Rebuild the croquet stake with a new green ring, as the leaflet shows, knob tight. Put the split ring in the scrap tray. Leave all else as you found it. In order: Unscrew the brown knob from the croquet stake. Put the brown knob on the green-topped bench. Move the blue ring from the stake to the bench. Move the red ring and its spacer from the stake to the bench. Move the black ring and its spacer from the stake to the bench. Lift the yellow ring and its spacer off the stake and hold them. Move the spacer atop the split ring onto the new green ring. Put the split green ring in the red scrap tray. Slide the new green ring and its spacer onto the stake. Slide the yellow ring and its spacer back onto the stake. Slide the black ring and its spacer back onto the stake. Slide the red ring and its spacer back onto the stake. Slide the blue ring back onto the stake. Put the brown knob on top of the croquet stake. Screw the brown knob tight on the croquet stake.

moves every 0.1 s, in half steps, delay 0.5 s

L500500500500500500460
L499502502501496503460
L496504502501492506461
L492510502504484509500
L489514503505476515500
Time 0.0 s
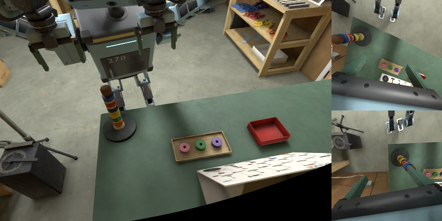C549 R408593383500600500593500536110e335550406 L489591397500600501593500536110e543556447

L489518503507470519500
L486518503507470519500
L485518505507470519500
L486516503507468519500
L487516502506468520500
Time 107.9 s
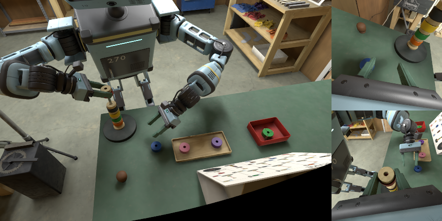C549 R439621379568561540551500414044e330603382 L477666365427562472465500594062e560621443

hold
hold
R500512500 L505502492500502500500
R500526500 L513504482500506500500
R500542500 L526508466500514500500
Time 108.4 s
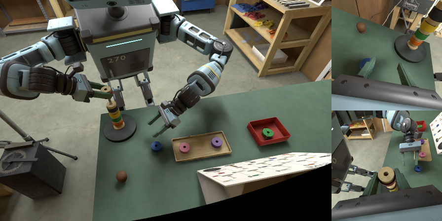C549 R439622379568561541551500414044e330603382 L477666365427562472465500594062e560621443

R498550499 L534510453500518500500
R498544499 L532512452500518500500
R500530500 L524516458500516500500
R500516500 L502530471500510500500
R500506500500500500518 L479544480
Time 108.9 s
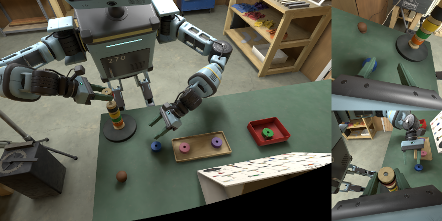C549 R439627379568561540551500414044e330605382 L480667361425562476470500595062e557624441

L473542490499502497500
L480530495
L489516498
hold
hold
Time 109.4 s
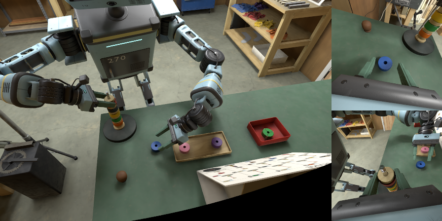C549 R439634379568561540551500414053e329608383 L483674351422561485482500598062e546629432

L500500500500500500466
hold
hold
hold
hold
hold
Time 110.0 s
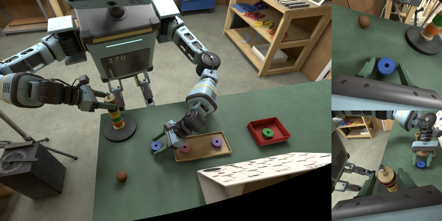C549 R439634379568561540551500414062e329608383 L480678351423562486482500598062e544631431

R485498491 L500482500
R468496480500500500496 L498462499
R448496463499500502500e477492519 L494434501500498500500
R442498450497500505500 L489414507500496500500
R466506441493502515500 L479402515499492502500e531444510
R500520436489502521500 L468406520501490503500
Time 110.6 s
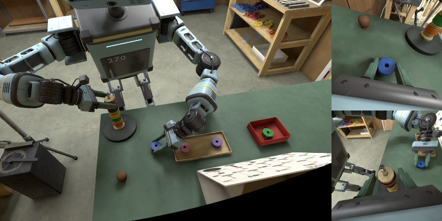C549 R439634379568561540551500414062e329608383 L480678351423562486482500598044e544631431

R526528431485502528500 L461408525502488501500
R535532425483502532500 L455410526500488500500
R536530423482502533500e583474453 L453412527500488500500
R536530423481504535500e586468459 L454412528502486501500
R537528422479504534500 L454412528500486500500
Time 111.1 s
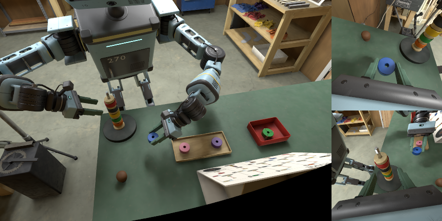C549 R428634368566565538550500414058e326606385 L477660352424562483479501598044e549621432

R537528422480504532500 L454410528499486502500
R536532423482502533500 L448420531502486501500
R536530423482502533500 L441424534500486500500
R537528422481504535500 L429446543500488500500e474418500
R536528423480504532500 L422468550500488500500
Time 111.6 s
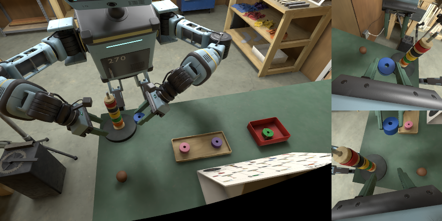C549 R436642349545585526549502413058e345601374 L465636359426562474467500594044e553605434

R530538436483502527500 L423488549500490500500
R522552450486500522500 L431500542500492500500
R515552469490500513500 L453512527
R507544488 L477518514
R502526497 L492514505
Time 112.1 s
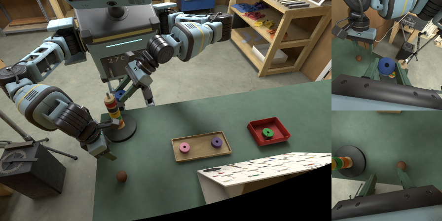C549 R445650328517598511546502411058e374597367 L450615368430562464455501589044e549585434

R500510500499500502500 L499506502
hold
hold
hold
L501504498
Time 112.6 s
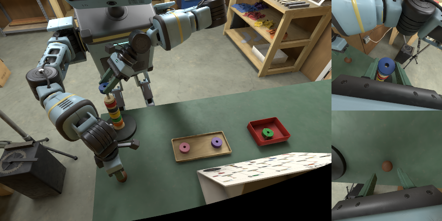C549 R450661317501600501545500411058e393601368 L435616377433562460450501586044e541573433

L503508499
L503510499
L500510500
L500512500
L500512500500498500500
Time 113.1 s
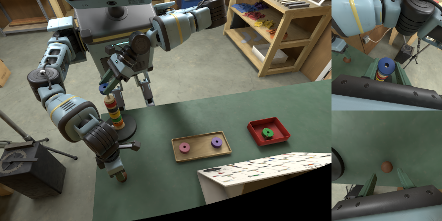C549 R450662317500600501545500411058e393602368 L435617377432562460450501586044e541573433

L500510500
L500510500
L500512500
L500512500
hold
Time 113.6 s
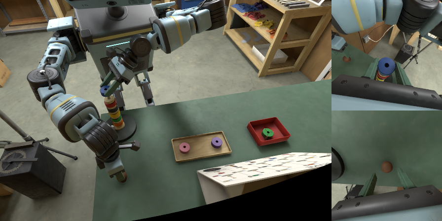C549 R450662317500600501545500411058e393602368 L436620377433562460449501586044e541574432

hold
hold
R500512500 L503508499
R500530500 L503516499
R501554498 L503520499
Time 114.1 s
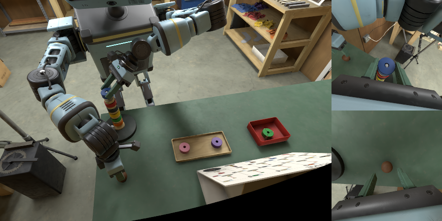C549 R450662317500600501545500411058e393602368 L436623377433562460449501586044e541575432

R501568498 L503518499e498500499
R498560499 L503512499
R498542499
R502518501
R502508501
hold
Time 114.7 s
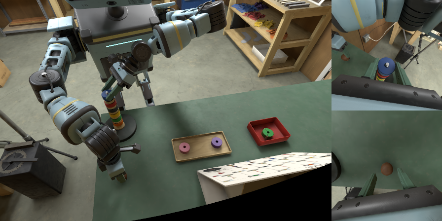C549 R450668317500600501545500411058e394605368 L436625377433562460449501586044e541576431

R500500500500500500470 L503500499500500500518
hold
hold
hold
hold
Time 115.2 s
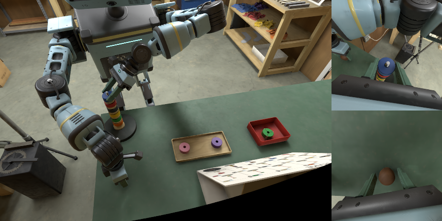C549 R450678316500600501545500411058e395610369 L436627377433562460449501586044e540576431

hold
hold
hold
hold
hold
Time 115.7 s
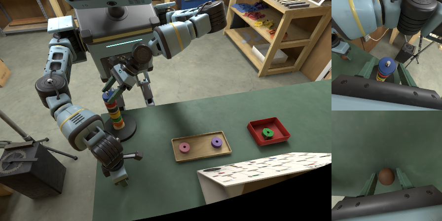C549 R450678317500600501545500411047e394610368 L436627377433562460449501586062e541576431

R500482500 L514498508
R500460500 L532496520
R500428507500494500500 L561492535
R499412513500484500500 L581492548e575506565
R495420520500474500500 L590490551e578506579
R493444526500466500500 L591492554
R494458529502464501500 L591492554
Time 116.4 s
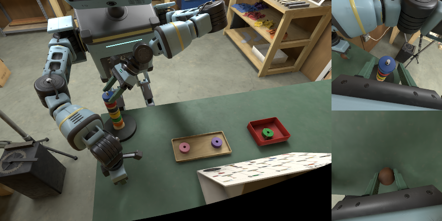C549 R450674316500600500545500411038e394608368 L439626379433562460449501586062e544576434

R494460529503462499500e473468502 L588492552
R494462532501462498500e471472501 L569494540
R493462531500462500500 L545498526
R492464528500462500500 L520500513
R492466528502464501500
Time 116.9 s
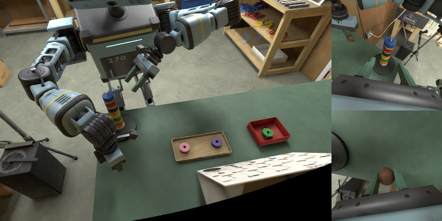C549 R449657321500600500563500422038e388600368 L460624391433562459449501586062e560578450

R494462529502464501500
R494462532500462500500
R494462532500462500500
R494462529500462500500
R494462529500462500500
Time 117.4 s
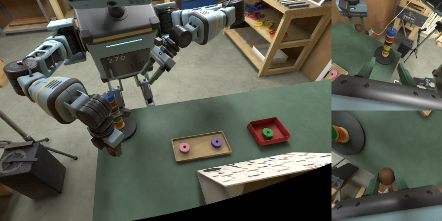C549 R447647329501600500586500449038e381593368 L473623399432562460449501586062e572585467

R493464531502462501500
R493462531502462501500
R494464529500464500500
R494464529500464500500
R494462529500462500500e489478507
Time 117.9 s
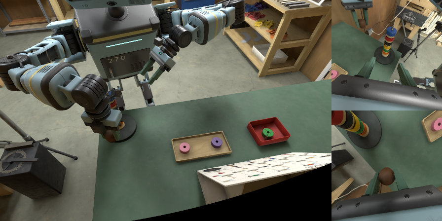C549 R445636339500600500599500486038e375588369 L473623399433562460449501586062e572585467

R494462529500462500500
R493462531502462501500
R493464531502462501500
R494464532501462498500
R493468534500464500500
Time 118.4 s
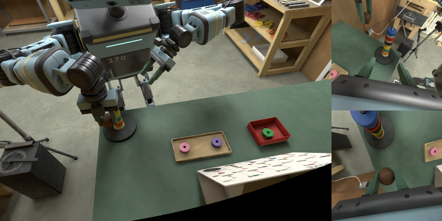C549 R443626347500600500598500521038e371583370 L473623399433562460449501586062e572585467

R492472540500464500500 L500498500
R489482548500462500500
R487490555500462500500
R488496561502462501500e482494506
R487498563502464501500
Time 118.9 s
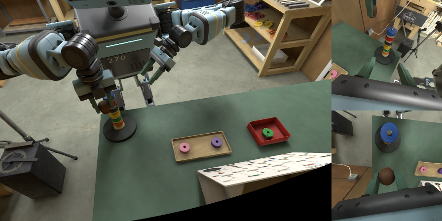C549 R442617354501600500586499550038e369580371 L473623399433562460449501586062e572585467

R487500558500466500500
R489502552500470500500
R493514534502480501500
R497522517502490501500
R499516506
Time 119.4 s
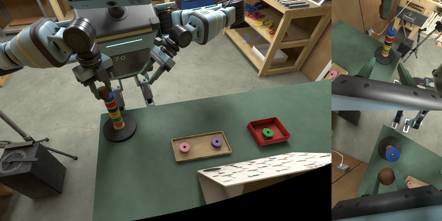C549 R439613368500600500564500577038e365579373 L473623399433562460449501586062e572585467

hold
L500500500
hold
hold
R501502498
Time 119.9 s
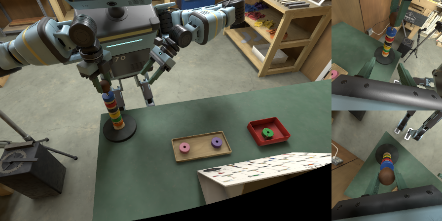C549 R437617378500600500547500588038e362580373 L473623399433562460449501586062e572585467

R501506498
R500508500
R500508500
R500508500
R500510500
R500510500
R502508501
R500508500
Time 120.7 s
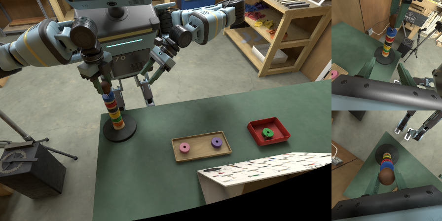C549 R437618378500600501547500588038e362581372 L473623399433562460449501586062e572585467

R500500500
hold
hold
hold
hold
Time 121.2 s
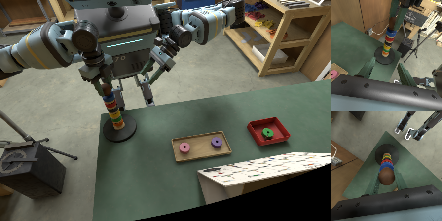C549 R437620378500600500547500588038e362582372 L473623399433562460449501586062e572585467

hold
R500502500501544498500
R500502500501590498500
R500502500500610500500e495478508
R500502500500616500500
R500502500500620500500e494476510
R500502500500620500500
R500502500500620500500e494472513
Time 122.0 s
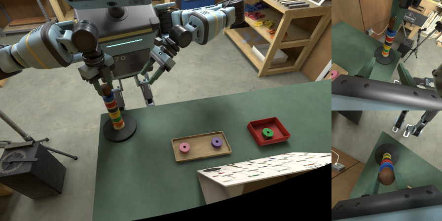C549 R437620378500600500566499576038e362582372 L473623399433562460449501586062e572585467

R498502499500618500500
R498502499500618500500
R498502499500620500500e499474513
R498502499500620500500
R498502499500620500500e499470516
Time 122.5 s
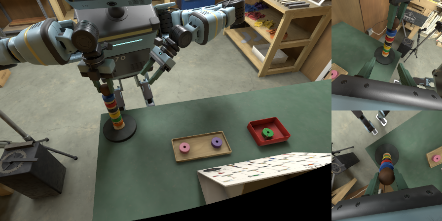C549 R437620378500600501594500466038e360574375 L473623399433562460449501586062e572585467

R498502499499620502500
R497504501499620502500
R497504501500618500500e500470519
R497504501500618500500
R499504502499620502500
